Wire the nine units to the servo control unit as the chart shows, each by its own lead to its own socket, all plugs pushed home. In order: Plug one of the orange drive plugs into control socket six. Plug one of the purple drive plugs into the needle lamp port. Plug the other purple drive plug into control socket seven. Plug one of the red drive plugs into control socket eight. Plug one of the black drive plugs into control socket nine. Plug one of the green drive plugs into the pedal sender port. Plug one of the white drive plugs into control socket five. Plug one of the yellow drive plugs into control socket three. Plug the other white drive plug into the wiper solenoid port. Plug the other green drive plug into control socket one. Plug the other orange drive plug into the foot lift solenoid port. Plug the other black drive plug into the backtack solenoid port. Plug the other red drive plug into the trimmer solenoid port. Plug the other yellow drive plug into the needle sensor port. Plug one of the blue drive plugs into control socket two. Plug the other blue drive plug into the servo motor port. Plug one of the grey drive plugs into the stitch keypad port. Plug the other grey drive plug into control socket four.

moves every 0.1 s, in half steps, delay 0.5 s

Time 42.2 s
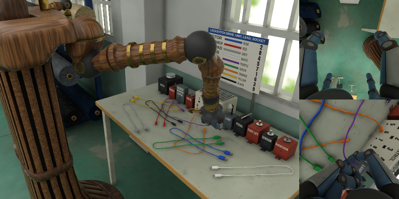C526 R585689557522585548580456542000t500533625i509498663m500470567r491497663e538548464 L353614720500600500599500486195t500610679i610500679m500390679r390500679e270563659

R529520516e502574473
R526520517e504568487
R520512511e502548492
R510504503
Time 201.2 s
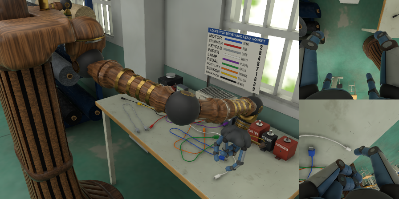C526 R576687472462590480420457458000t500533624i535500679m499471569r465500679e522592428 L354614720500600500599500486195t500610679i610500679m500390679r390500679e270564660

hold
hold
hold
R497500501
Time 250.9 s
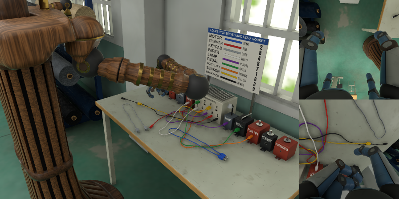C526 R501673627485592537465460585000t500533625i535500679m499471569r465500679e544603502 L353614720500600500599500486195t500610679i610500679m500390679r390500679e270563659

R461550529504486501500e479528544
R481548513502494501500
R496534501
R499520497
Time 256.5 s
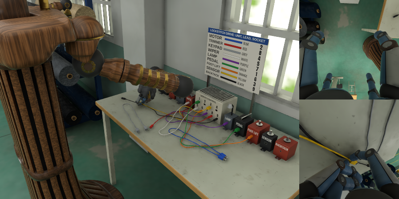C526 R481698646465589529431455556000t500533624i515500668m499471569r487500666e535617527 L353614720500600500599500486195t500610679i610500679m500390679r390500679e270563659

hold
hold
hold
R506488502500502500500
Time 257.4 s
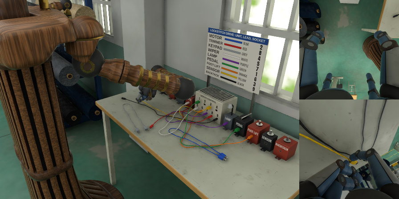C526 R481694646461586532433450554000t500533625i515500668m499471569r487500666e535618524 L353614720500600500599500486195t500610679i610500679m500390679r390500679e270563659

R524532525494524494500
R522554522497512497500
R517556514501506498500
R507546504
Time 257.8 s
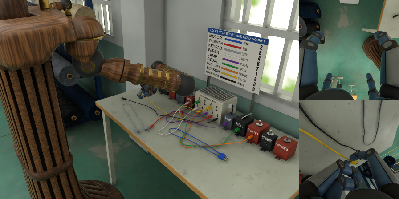C526 R487688652470589534442454568000t500533624i515500668m499471569r487500666e536612528 L353614720500600500599500486195t500610679i610500679m500390679r390500679e270563659

R501530498
R499516496e496504507
hold
R501500498
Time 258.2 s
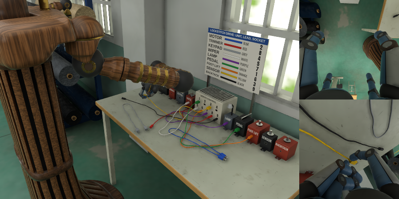C526 R492698658476591534450458576000t500533625i515500668m499471569r487500666e534615533 L353614720500600500599500486195t500610679i610500679m500390679r390500679e270563659

hold
hold
Ri506500499r491500503
Ri508500500r492500500
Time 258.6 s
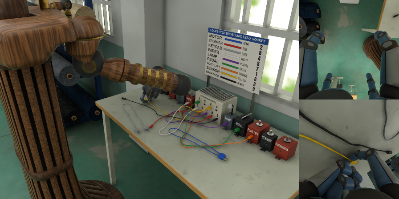C526 R492703658477591535450458576000t500533624i515500668m499471569r487500666e533617534 L353614720500600500599500486195t500610679i610500679m500390679r390500679e270563659

Ri508500499
Ri514500506r486500506
Ri514500507r485500508
Ri508500506r491500506
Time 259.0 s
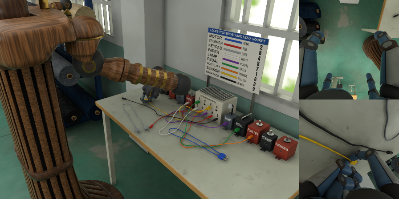C526 R492703658477591535450458576000t500533624i515500668m499471569r487500666e533617534 L353614720500600500599500486195t500610679i610500679m500390679r390500679e270563659

Ri507499505r492499505
Ri506498505r493498505
Ri507497505r493497505
Ri508496505r492496505
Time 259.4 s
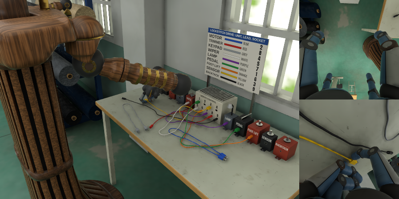C526 R492703658477591535450458576000t500533624i525500668m499471569r476500668e533617534 L353614720500600500599500486195t500610679i610500679m500390679r390500679e270563659

Ri509495505r491495505
Ri511495505r490495505
R499506497i505497502r495497502
R499502497i505498502
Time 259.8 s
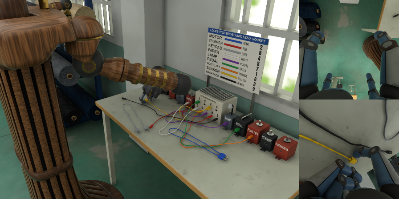C526 R492702658477591535450458576000t500533626i528501672m499471569r471501672e533616533 L353614720500600500599500486195t500610679i610500679m500390679r390500679e270563659

R499494497r495498502
R499480497i505499502
R499468496i503501502r497501502
R497470495i499502501r501502501
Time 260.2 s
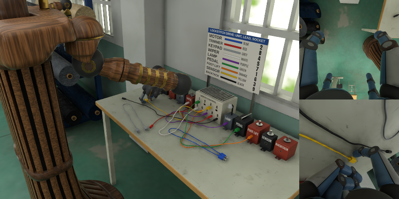C526 R492701658477591535450458575000t500533625i530499673m499471569r470500674e533616534 L353614720500600500599500486195t500610679i610500679m500390679r390500679e270563659

R497478497r502502500
Rr502501500
R501496498i498500501r502500501
hold
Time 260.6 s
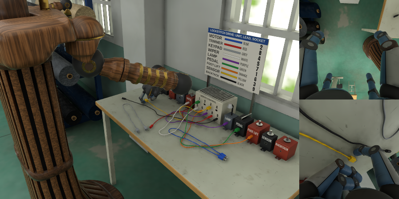C526 R492698658477591535450458576000t500533625i534498675m499471569r465498676e534615533 L353614720500600500599500486195t500610679i610500679m500390679r390500679e270563659

Ri500500501r501500501
R499496497i501500501r499500501
R490486499i502500501
R480474504500498500500r498500501
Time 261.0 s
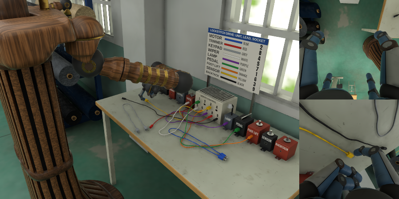C526 R492695658477591535450458576000t500533625i533500676m499471569r467500676e534614533 L353614720500600500599500486195t500610679i610500679m500390679r390500679e270563659

R461450508498496499500i502500501e499472529
R445432514498492499500r499500501e498462539
R434430516500484500500i501500501e493462546
R429440517500476500500e488468551
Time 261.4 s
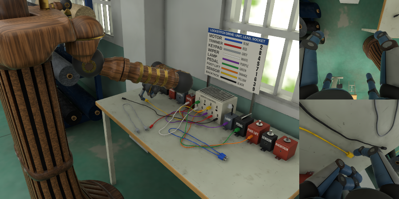C526 R490693658477591535450458576000t500533625i533500678m499471569r467500678e534613533 L353614720500600500599500486195t500610679i610500679m500390679r390500679e270563659

R435462519500466500500e480480555
R439486518499458502500
R432500520499460502500
R422506521500466500500
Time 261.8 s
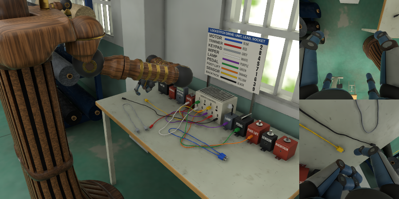C526 R480682661475591533445459572000t500533625i535500678m499471569r465500679e534606540 L353614720500600500599500486195t500610679i610500679m500390679r390500679e270563659

R420518518500476500500e460508558
R430528515500488500500
R457536509502496501500
R480538504
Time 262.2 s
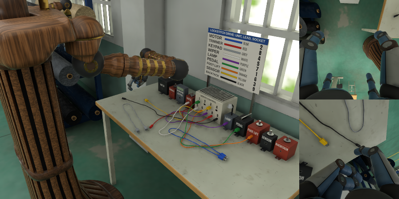C526 R465677666467591524427459554000t500533625i535500679m499471569r465500679e529604552 L353614720500600500599500486195t500610679i610500679m500390679r390500679e270563659

R494530498
R499518496
R501506498
hold
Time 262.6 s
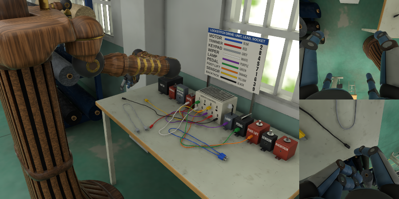C526 R451683669464591520421459545000t500533624i535500679m499471569r465500679e521607562 L353614720500600500599500486195t500610679i610500679m500390679r390500679e270563659

hold
hold
hold
R507510492
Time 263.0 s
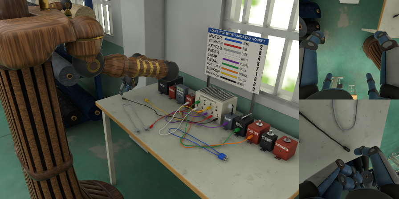C526 R450688670464591520421459545000t500533625i535500679m499471569r465500679e520610562 L353614720500600500599500486195t500610679i610500679m500390679r390500679e270563659

R513524487501502498500e503506490
R515538486501504498500e501514490
R513544485500504500500e497522489
R508536490
R504522495
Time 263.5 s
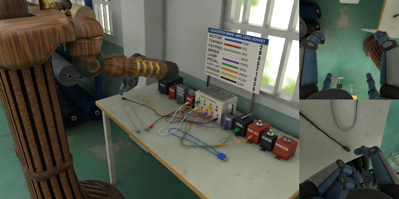C526 R451689669464591520421459545000t500533624i535500679m499471569r465500679e520611561 L353614720500600500599500486195t500610679i610500679m500390679r390500679e270563659

R501512498
R499502497
hold
hold
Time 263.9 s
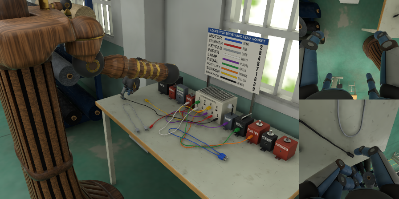C526 R453697667465591521422459547000t500533625i535500679m499471569r465500679e521614558 L353614720500600500599500486195t500610679i610500679m500390679r390500679e270562659

hold
R501498498i499500500r501500500
Ri498500499r502500499
hold
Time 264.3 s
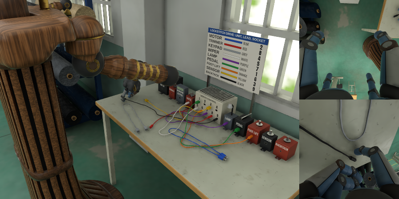C526 R453699667465591521422459547000t500533624i535500679m499471569r465500679e520615558 L353614720500600500599500486195t500610679i610500679m500390679r390500679e270563659

Ri498500499r502500499
Ri498500499r502500499
Ri498500499r502500499
Ri498500499r502500499
Ri498500499r502500499
Ri498500499r502500499
Ri498500499r502500499
Ri498500499r502500499
Ri498500499r502500499
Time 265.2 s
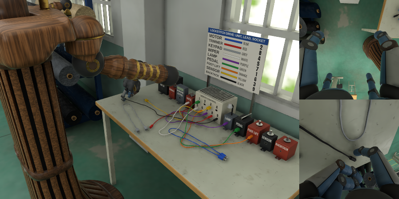C526 R453699667465591521422459547000t500533625i530500677m499471569r470500676e520615558 L353614720500600500599500486195t500610679i610500679m500390679r390500679e270562659

R499502497i483500491r517500491
R494518500502502501500i483500491
R491532501502504501500i484500491r516500491
R492524499i485500489r515500489
R496508499i485500489r515500489
Ri486499488r514499488
Ri486499488r514499488
R499496497
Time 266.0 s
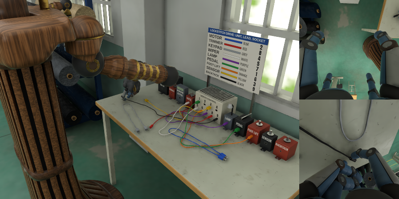C526 R452703668465591522423458548000t500533624i513500667m499471569r487500667e519618558 L353614720500600500599500486195t500610679i610500679m500390679r390500679e270563659

R499488496
R501474498501500503500e506486502
R501462498503500505500
R501452496506500508500
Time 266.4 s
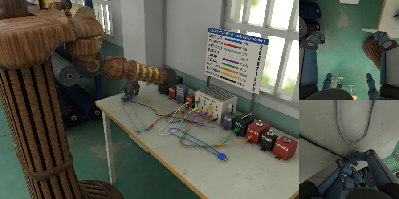C526 R452704668465591522423458548000t500533625i509500663m499471569r491500663e518618559 L353614720500600500599500486195t500610679i610500679m500390679r390500679e270563659

R501448496508500513500
R501448496510500516500
R501452498511500516500e513510473
R499464497508500513500
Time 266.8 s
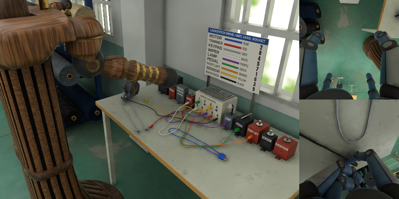C526 R452700668464590523424457548000t500533624i509500663m499471569r491499663e520616558 L353614720500600500599500486195t500610679i610500679m500390679r390500679e270563659

R501476498505500510500
R499488497
hold
hold
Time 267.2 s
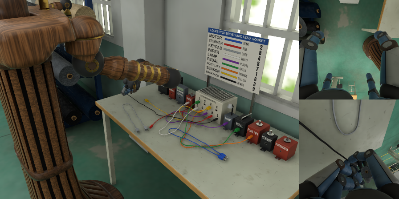C526 R452689668456585529428447545000t500533625i509500663m499471569r491499663e524617551 L353614720500600500599500486195t500610679i610500679m500390679r390500679e270563659

hold
R511492487500506500500
R524486472500514500500
R548476450502526501500e536494434
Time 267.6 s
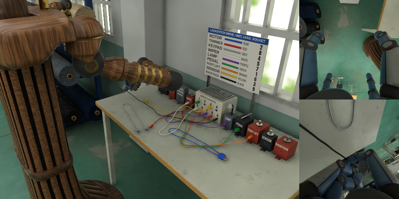C526 R452685668451581531431442543000t500533625i509500663m499471569r491499663e525618549 L353614720500600500599500486195t500610679i610500679m500390679r390500679e270563659

R566466433502536501500e547488408
R575460426500540500500e544488397
R574464423499540502500e535492398
R573466425499540502500
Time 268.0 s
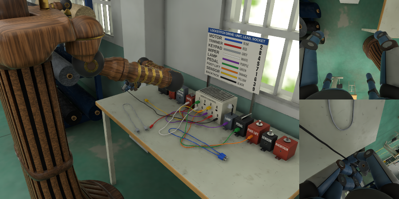C526 R454684666453581534434442547000t500533624i509500663m499471569r491499663e527618545 L353614720500600500599500486195t500610679i610500679m500390679r390500679e270563659

R575468426500542500500
R577472426498544499500
R577478424497544501500e504506403
R579486420500546500500e496510402
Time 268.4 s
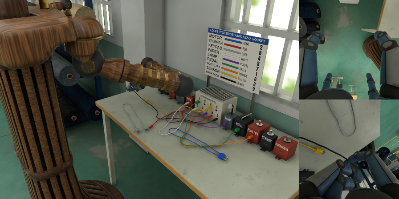C526 R472675649466581548453441565000t500533625i509499663m499471569r491499663e537616522 L353614720500600500599499486195t500610679i610500679m500390679r390500679e270563659

R580492421500548500500
R580496423498548499500
R580500423498548499500
R579502425498548499500e474524426
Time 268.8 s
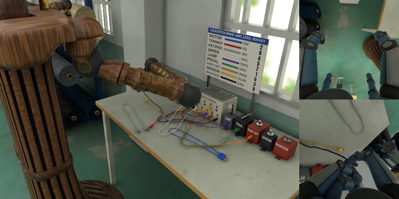C526 R487670635481581556474441576000t500533624i509499663m499471569r491499663e539617499 L353614720501600500599499486195t500610679i610500679m500390679r390500679e270563659

R579504425498548499500e472522432
R581504425498550499500e471522440
R581504425498550499500e471522446
R582504424498550499500e469522452
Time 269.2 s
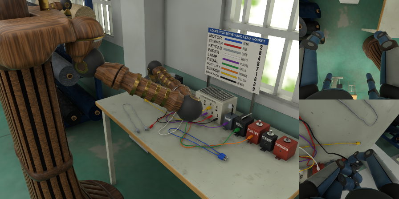C526 R508669616504581559507441580000t500533625i509499663m499471569r491500663e534623477 L353614720501600500599499486195t500610679i610500679m500390679r390500679e270563659

R581504425498548499500e469522458
R581504425499548497500e473520468
R581504425499550497500e477518474
R581504425498550499500e478516478
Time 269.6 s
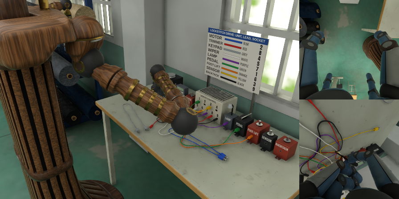C526 R524670602522581555532441574000t500533624i509499663m499471569r491500663e527628462 L353614720501600500599499486195t500610679i610500679m500390679r390500679e270563659

R582506424498548499500e480514483
R580508421498544499500e481512481
R579510420497542501500e483510482
R575510419497538501500e483506482
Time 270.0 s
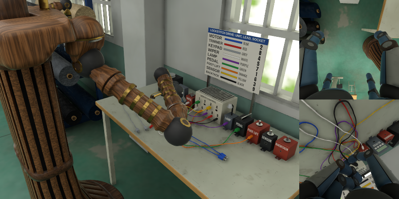C526 R542670585541581543556441558000t500533624i509499663m499471569r491500663e521632453 L353614720500600500599500486195t500610679i610500679m500390679r390500679e270563659

R572512420497534501500e483504480
R570512420497530501500e484502478
R568514419497528501500e484500478
R567514419497528501500e484498478
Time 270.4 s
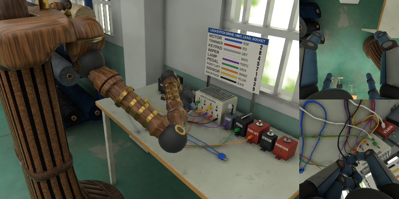C526 R561672566552581525574442534000t500533625i509499663m499471569r491500663e515635447 L353614720500600500599500486195t500610679i610500679m500390679r390500679e270563659

R567514419499526502500e485498480
R564514420499526502500e489500484
R565514418499526502500e492500487
R566512421499524502500e495496490
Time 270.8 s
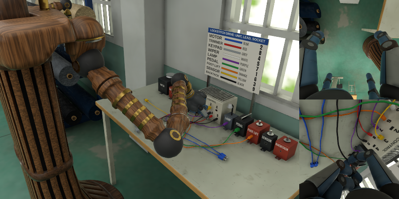C526 R577675548555582512581443517000t500533624i509499663m499471569r491500663e511635441 L353614720500600500599500486195t500610679i610500679m500390679r390500679e270563659

R565512422499522502500e497494491
R562512426499520502500e499492491
R560512427499516502500e499492491
R556510430500512500500e499490491
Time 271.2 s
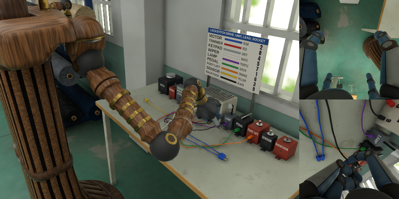C526 R591678530555584501584445501000t500533625i509499663m499471569r491500663e508635437 L353614720500600500599500486195t500610679i610500679m500390679r390500679e270563659

R554510431500508500500e499490489
R553510435499506502500e501488490
R551510439e502488492
R551508441502500501500e502488492
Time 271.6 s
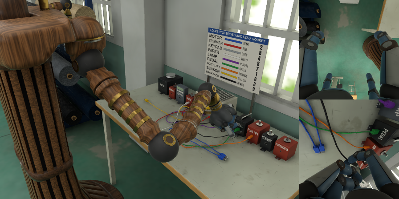C526 R603681516553585494584447490000t500533624i509499663m499471569r491500663e507633435 L353614720500600500599500486195t500610679i610500679m500390679r390500679e270563659

R549510440501500503500e504486493
R549508440e508486496
R548508442e509486499
R548510442500500500500e508486501
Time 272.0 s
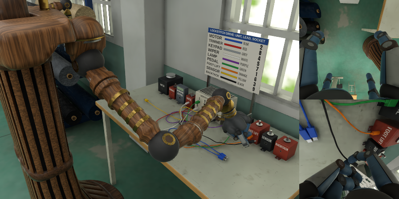C526 R617684500551586491585448486000t500533625i509499663m499471569r491500663e507631433 L353614720500600500599500486195t500610679i610500679m500390679r390500679e270563659

R548508442501500503500e511486504
R543506447e513486504
R536506455e511488504
R525504468500500500500
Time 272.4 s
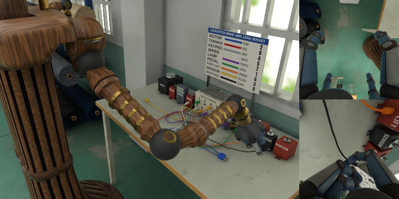C526 R626686489549587492585450486000t500533624i509499663m499471569r491500663e509627431 L353614720500600500599500486195t500610679i610500679m500390679r390500679e270563659

R514500482
R505498491
hold
hold
